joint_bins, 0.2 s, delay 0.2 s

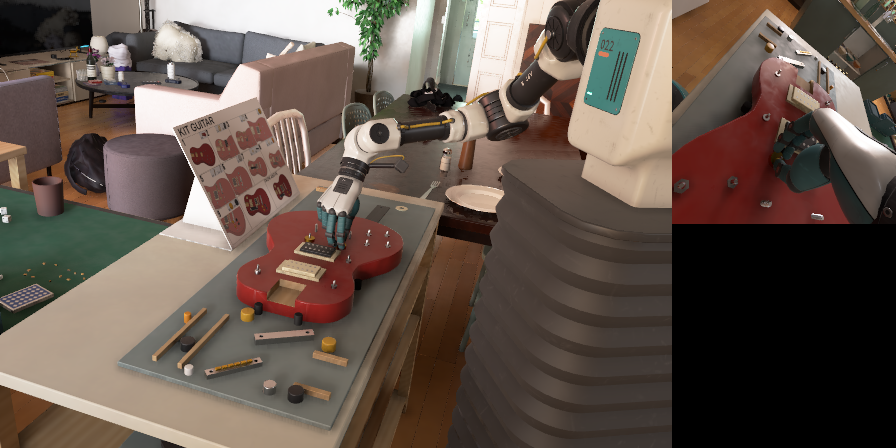R joints -14 51 103 77 -59 -52, 341 -378 69, -1 -1 -100, 61 79 -1, 7, tips 14 38 122, 24 61 125, 6 59 125, -10 41 59, -21 40 54. Torso joints 444. Base. Camera 611 739 604, -20 -89 -40, -98 18 9

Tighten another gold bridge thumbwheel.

119 111 138 62 133 211 17 128 128 128 128 128 128 128 128 128 128 128 128 128 128 128 128 128 128 128
